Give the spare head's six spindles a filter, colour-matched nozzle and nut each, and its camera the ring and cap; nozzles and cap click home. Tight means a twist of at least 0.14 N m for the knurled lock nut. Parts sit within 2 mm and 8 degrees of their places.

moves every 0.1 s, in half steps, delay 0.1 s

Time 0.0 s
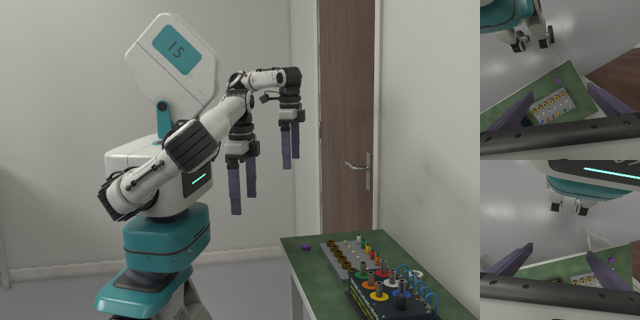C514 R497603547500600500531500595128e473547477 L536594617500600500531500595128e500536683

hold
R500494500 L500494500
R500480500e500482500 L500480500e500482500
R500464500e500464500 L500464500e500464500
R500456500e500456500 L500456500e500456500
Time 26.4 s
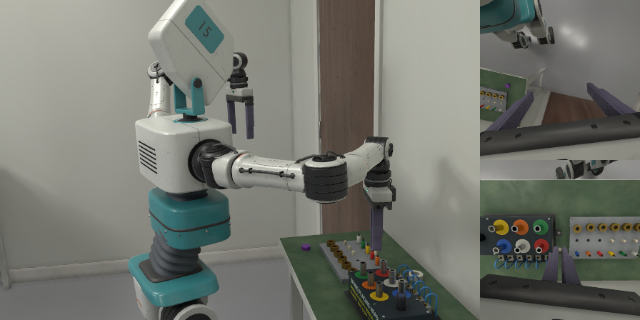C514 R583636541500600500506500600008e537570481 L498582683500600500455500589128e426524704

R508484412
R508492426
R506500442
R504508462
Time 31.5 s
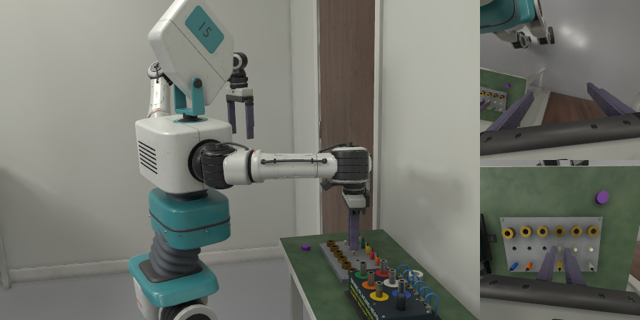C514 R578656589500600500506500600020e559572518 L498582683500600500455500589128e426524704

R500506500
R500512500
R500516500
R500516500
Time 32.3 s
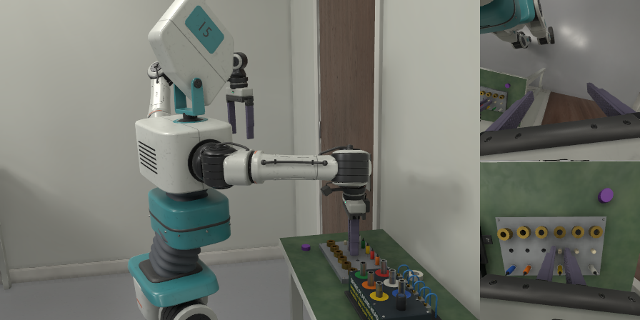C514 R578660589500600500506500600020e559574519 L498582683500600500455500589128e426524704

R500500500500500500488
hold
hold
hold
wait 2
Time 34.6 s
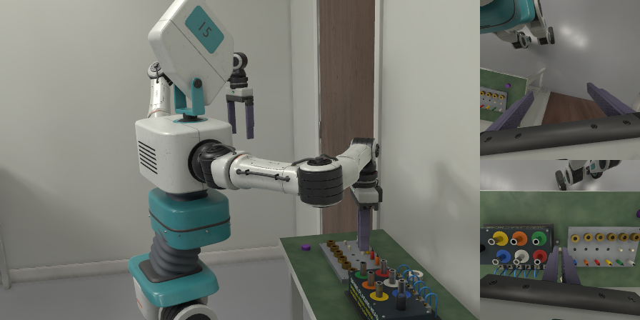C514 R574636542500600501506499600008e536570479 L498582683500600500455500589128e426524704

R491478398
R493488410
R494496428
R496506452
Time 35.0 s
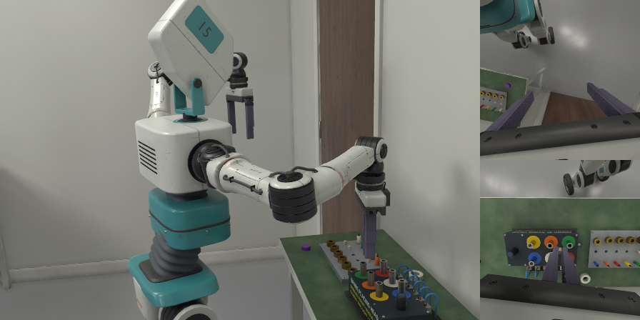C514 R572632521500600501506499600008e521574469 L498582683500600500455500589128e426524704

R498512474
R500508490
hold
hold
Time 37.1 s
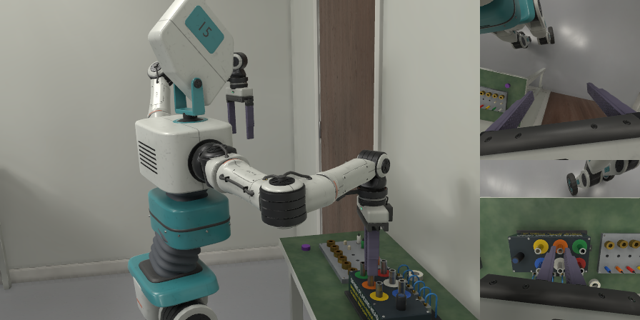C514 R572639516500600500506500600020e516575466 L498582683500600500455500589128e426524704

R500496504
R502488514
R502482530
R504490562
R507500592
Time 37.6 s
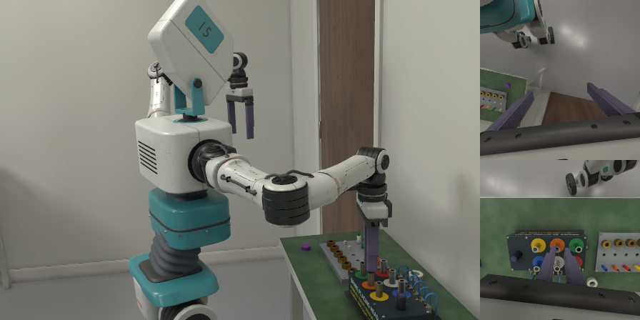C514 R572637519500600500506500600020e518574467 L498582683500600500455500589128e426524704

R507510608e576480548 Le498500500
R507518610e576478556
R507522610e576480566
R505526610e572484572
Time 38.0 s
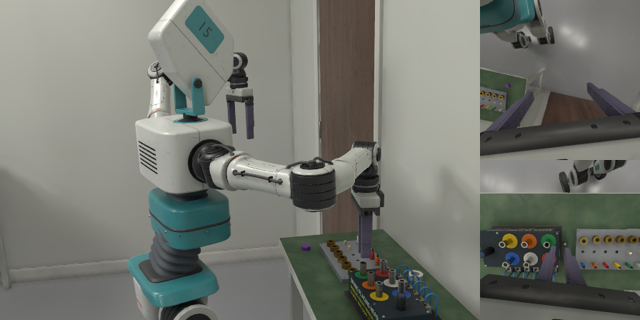C514 R574638541500600499506501600020e534570478 L498582683500600500455500589128e426524704

R507528608
R507528608
R507528608
R507528608
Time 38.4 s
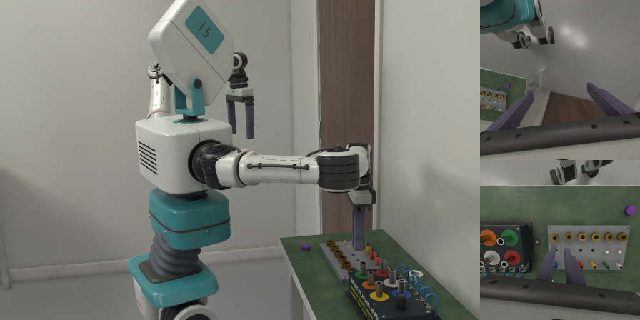C514 R575645565499600499506501600020e549568495 L498582683500600500455500589128e426524704

R507528606
R507526602
R506526588e524508584
R504526570e514504564
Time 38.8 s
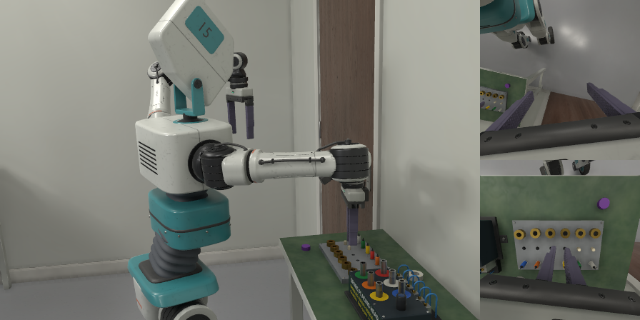C514 R577651588499600499506501600020e559570517 L498582683500600500455500589128e426524704

R504522544e508510542
R502518522e502510516
R502508508
hold
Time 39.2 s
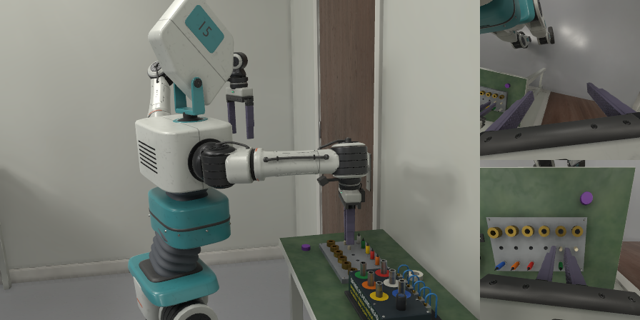C514 R577656599500600500506500600020e561571527 L498582683500600500455500589128e426524704

hold
hold
hold
hold
R500508500
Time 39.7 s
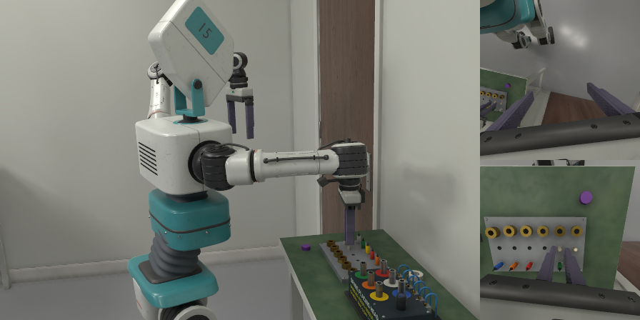C514 R577656599500600500506500600020e561571527 L498582683500600500455500589128e426524704

R500514498
R500516498
R500516500
R500512502
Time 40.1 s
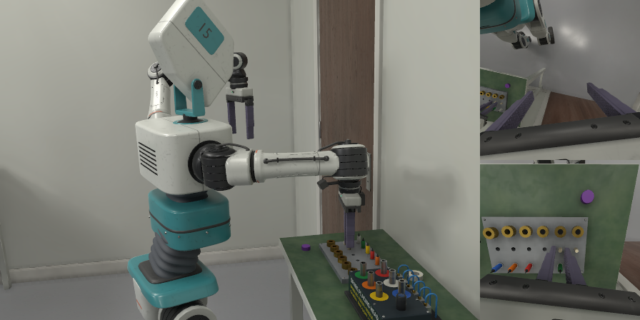C514 R577658598500600500506500600020e561573527 L498582683500600500455500589128e426524704

R500508500
hold
hold
R500500500500500500488
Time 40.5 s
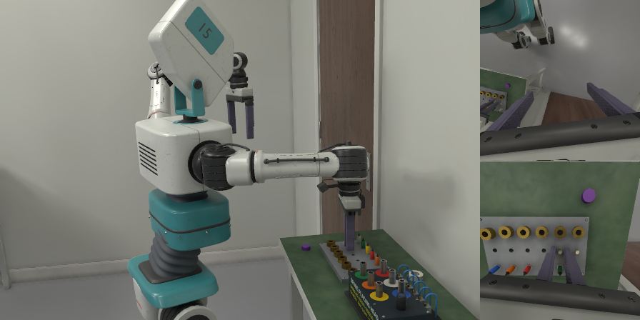C514 R577660598500600500506500600020e561574528 L498582683500600500455500589128e426524704

hold
hold
hold
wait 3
R500500500500500500497
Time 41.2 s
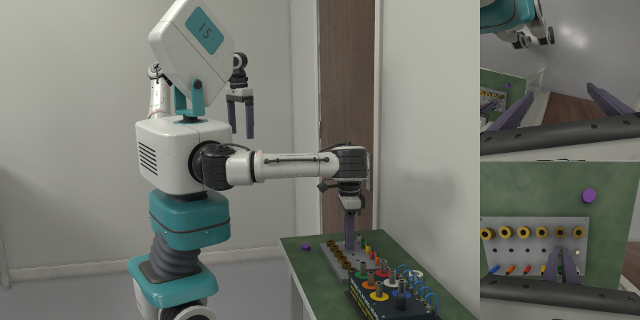C514 R577660598500600500506500600009e561574528 L498582683500600500455500589128e426524704

hold
hold
R500486500
R500470496
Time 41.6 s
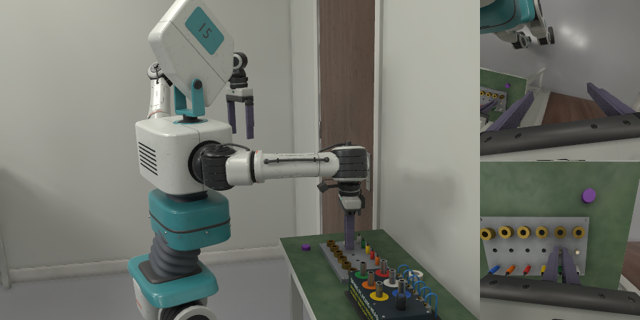C514 R577660598500600500506500600008e561574528 L498582683500600500455500589128e426524704

R502458478
R504456454
R508460428
R511464410
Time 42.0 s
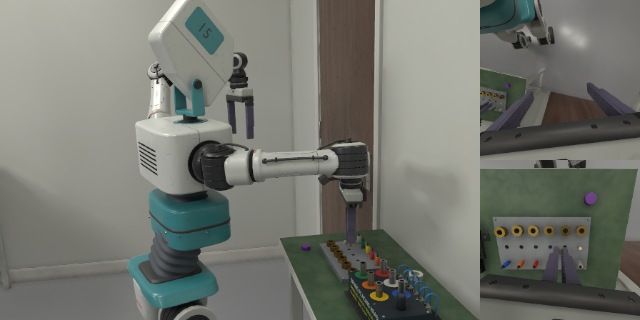C514 R578652594500600500506500600008e560570522 L498582683500600500455500589128e426524704

R511466402
R509468400e464484416
R509468400e458492416
R509468400e456500424
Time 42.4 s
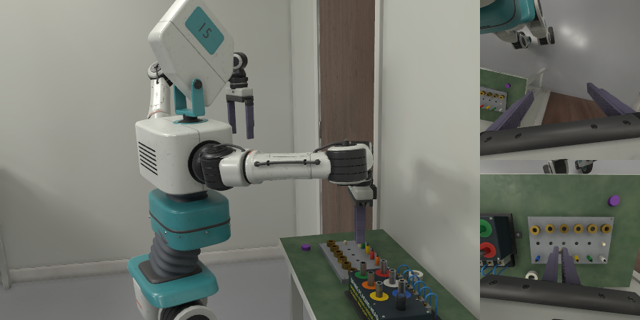C514 R580644573500600500506500600008e553567503 L498582683500600500455500589128e426524704

R511470400e452502428
R511468402e450504434
R509470402e450504442
R509472406
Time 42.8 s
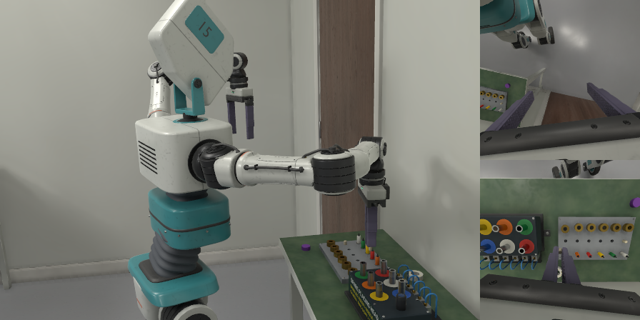C514 R582637551500600501506499600008e543568487 L498582683500600500455500589128e426524704

R508478420
R508486438
R506498458
R504506476
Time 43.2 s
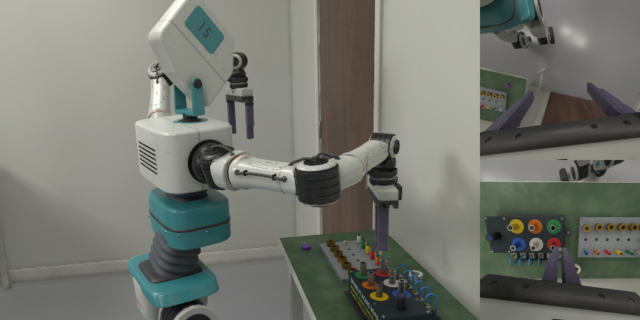C514 R584633534500600501505499600008e534570478 L498582683500600500455500589128e426524704

R500506490
hold
hold
hold
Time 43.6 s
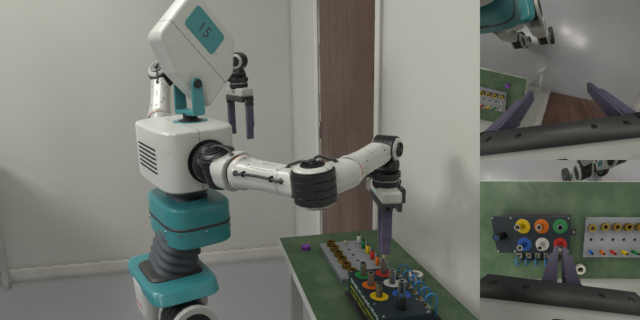C514 R584633531500600500506500600008e532570476 L498582683500600500455500589128e426524704

R500502500
R500506500
R500510500
R500512500
R500512500
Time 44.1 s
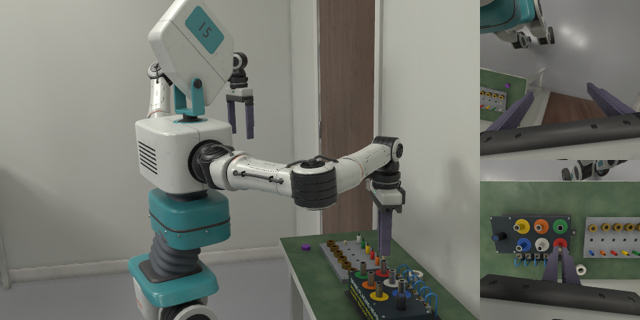C514 R584635531500600500506500600008e532570476 L498582683500600500455500589128e426524704

R500510500
R500510500
R500512500
R500512500
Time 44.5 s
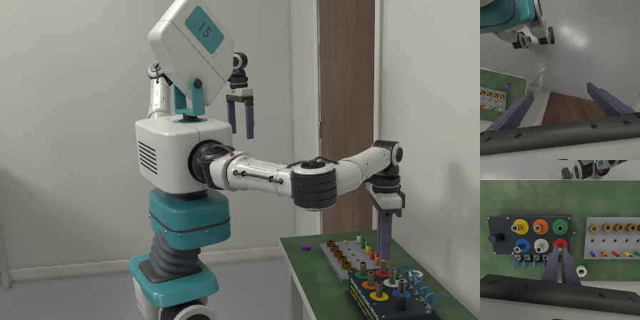C514 R584637531500600500506500600008e532571476 L498582683500600500455500589128e426524704

R500510500500500500512
hold
hold
hold
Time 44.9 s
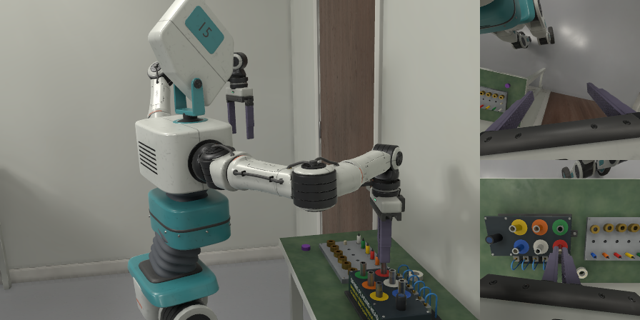C514 R584639531500600500506500600008e532571476 L498582683500600500455500589128e426524704

hold
hold
hold
hold
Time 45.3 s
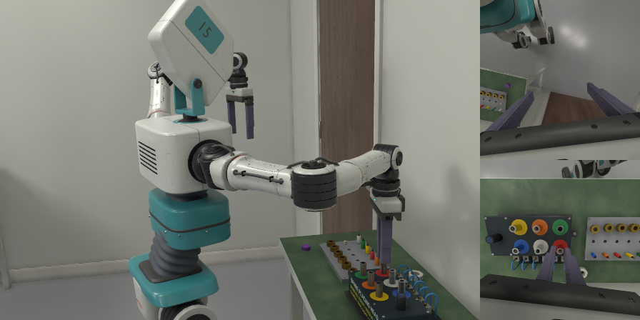C514 R584639531500600500506500600020e532571476 L498582683500600500455500589128e426524704

R500498502
R500492514
R498486530
R494496558
R492510584
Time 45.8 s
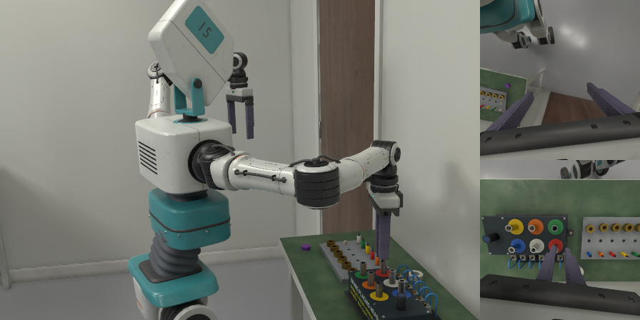C514 R584637535500600500506500600020e534570478 L498582683500600500455500589128e426524704

R491520600e552484554
R489524604
R489522604
R489524604
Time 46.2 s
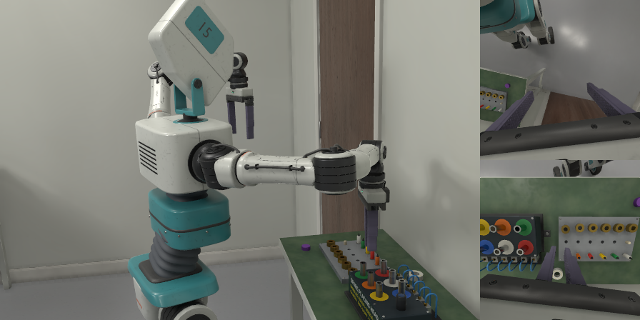C514 R581641557500600499506501600020e545568489 L498582683500600500455500589128e426524704

R489524604
R489524604
R491524604
R489524604e530502588
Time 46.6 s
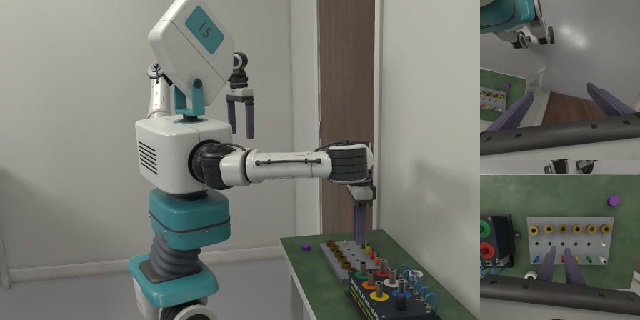C514 R579647579499600499506501600020e555568507 L498582683500600500455500589128e426524704

R489522602e523500592
R491522596502500498500
R492524580
R494522562
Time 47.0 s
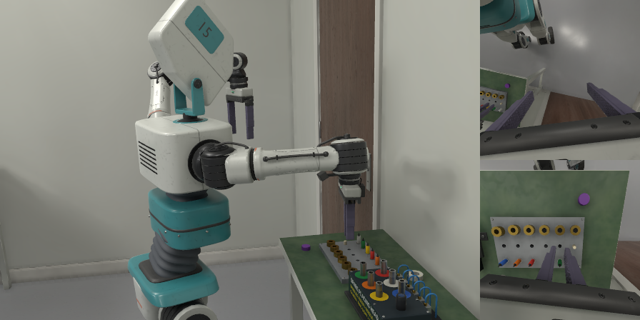C514 R577652601500600499506501600020e561569527 L498582683500600500455500589128e426524704

R498518540
R498516520
R500510508
hold
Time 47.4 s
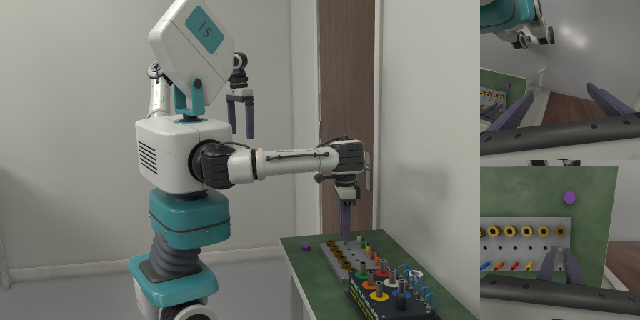C514 R576656608500600500506500600020e562572537 L498582683500600500455500589128e426524704

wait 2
R500506498
R500512500
R500516500
R500516500
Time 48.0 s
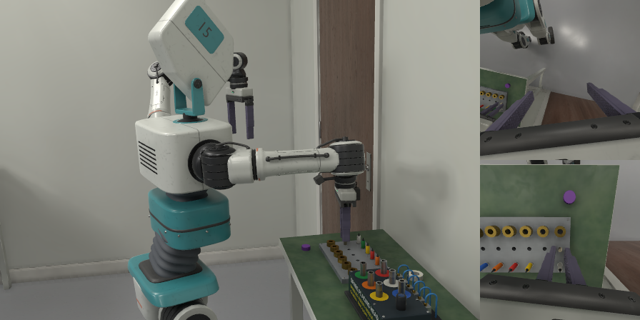C514 R577657609500600500506500600020e562573537 L498582683500600500455500589128e426524704

R500512500
R500508500
hold
hold
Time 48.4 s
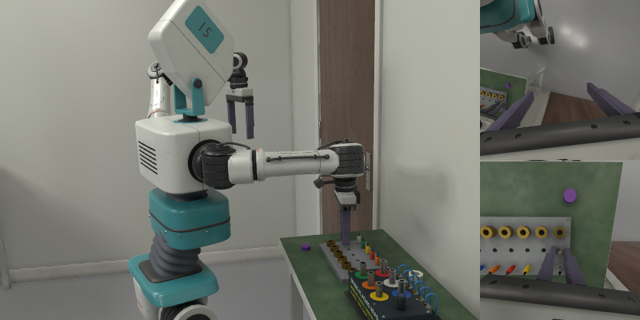C514 R577660609500600500506500600020e562574537 L498582683500600500455500589128e426524704

R502500500500500500488
hold
hold
hold
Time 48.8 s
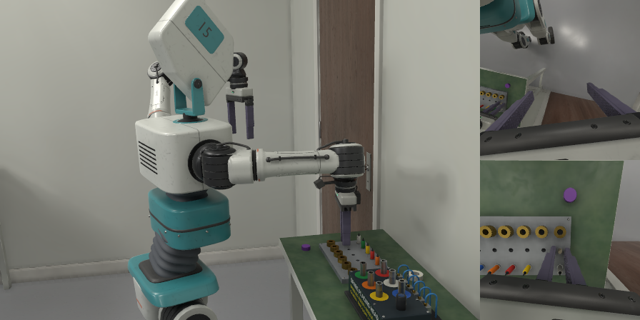C514 R577660609500600500506500600020e562574537 L498582683500600500455500589128e426524704

hold
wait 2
R500500500500500500497
hold
hold
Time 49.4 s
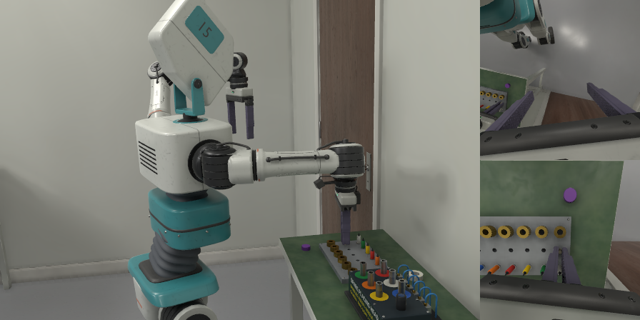C514 R577660609500600500506500600008e562574537 L498582683500600500455500589128e426524704

R500484500
R498470496
R498460478
R496458454
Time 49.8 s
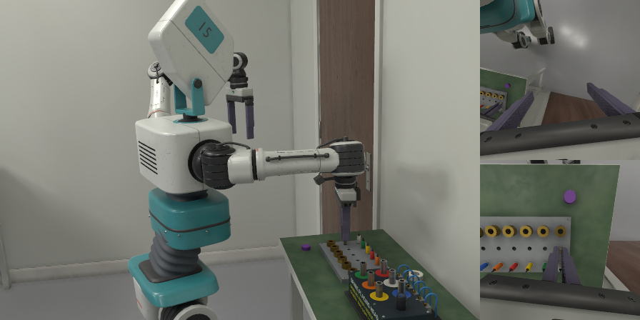C514 R576656608500600500506500600008e562572536 L498582683500600500455500589128e426524704

R496460428
R493468408
R493472400
R493474400
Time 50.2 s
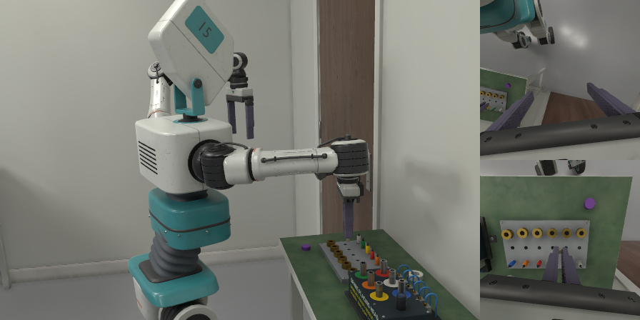C514 R575648591501600500506499600008e560568521 L498582683500600500455500589128e426524704

R493472400e465488408
R493472398e458492412
R493474400e452498414
R493474400e446504418
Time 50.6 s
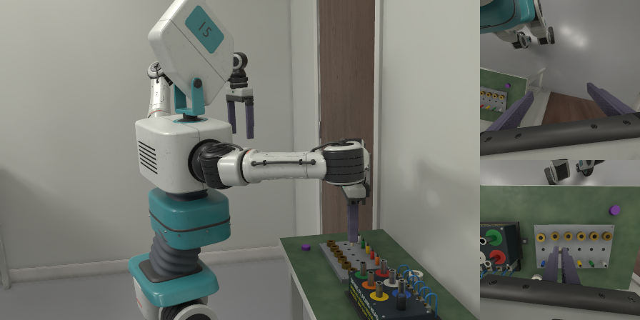C514 R574642569501600501506499600008e552566500 L498582683500600500455500589128e426524704

R493472400e442506424
R493474400
R493474402
R493476406
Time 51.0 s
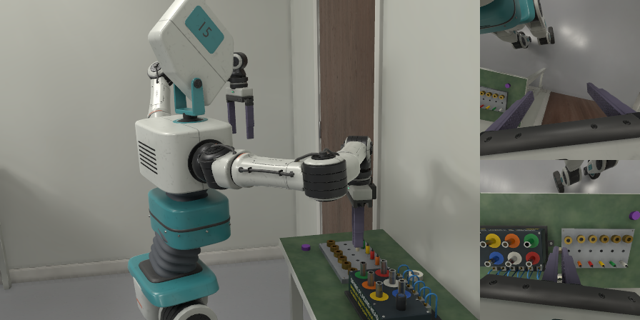C514 R572636547500600501506499600008e538568482 L498582683500600500455500589128e426524704

R494482420
R496490436
R498498458
R498506478
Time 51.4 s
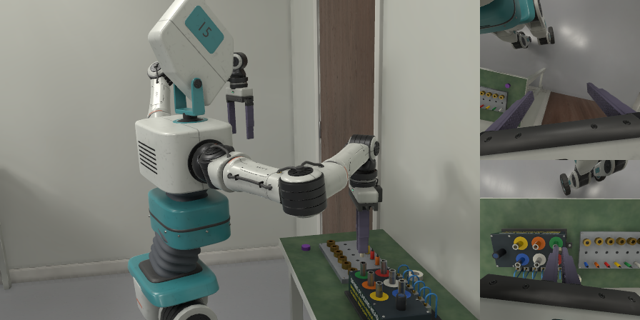C514 R571633531500600501506499600008e526572472 L498582683500600500455500589128e426524704

hold
R500504498
hold
hold
